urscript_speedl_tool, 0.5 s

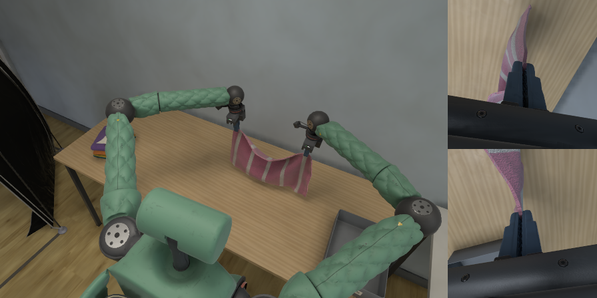R 393 985 986, -1 99 11, 48 -9 87, 3. L 75 986 1160, 9 99 5, 48 -9 87, 3. Base. Camera 1332, 1 70 72, 100 -1 0

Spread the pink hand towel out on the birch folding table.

speedl(in_tool([-0.036, -0.005, 0.031, -0.01, -0.04, -0.01]), a=5) # right
rq_move(255) # right
speedl(in_tool([0.033, -0.005, 0.030, -0.02, 0.03, 0.00]), a=5) # left
rq_move(254) # left
set_base([0.000, 0.000, 0.000])
